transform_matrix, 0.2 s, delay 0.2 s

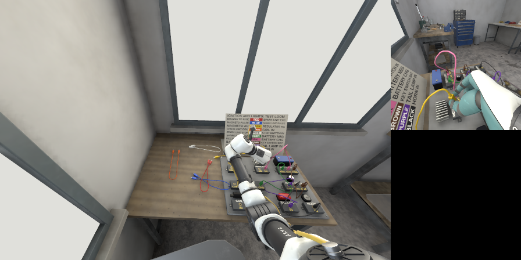R 454 -523 154, 37 -49 -79, -76 -64 4, 1, tips 16 35 124, 16 57 126, 7 45 63, -10 43 56, -22 42 51. Base. Camera 75 -26 738, 75 -20 -63, -25 -97 0
matrix: 0.530 -0.764 0.369 0.454 -0.587 -0.644 -0.491 -0.523 0.612 0.044 -0.789 0.154; gripper: 0.001; thumb: 0.016 0.035 0.124; index: 0.016 0.057 0.126; middle: 0.007 0.045 0.063; ring: -0.010 0.043 0.056; little: -0.022 0.042 0.051
base: 0.000 0.000 0.000

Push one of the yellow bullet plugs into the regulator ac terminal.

matrix: 0.417 -0.820 0.392 0.440 -0.592 -0.572 -0.567 -0.529 0.689 0.005 -0.724 0.097; gripper: 0.000; thumb: 0.017 0.044 0.121; index: 0.017 0.048 0.123; ring: -0.010 0.043 0.057; little: -0.022 0.041 0.052
base: 0.000 0.000 -0.001
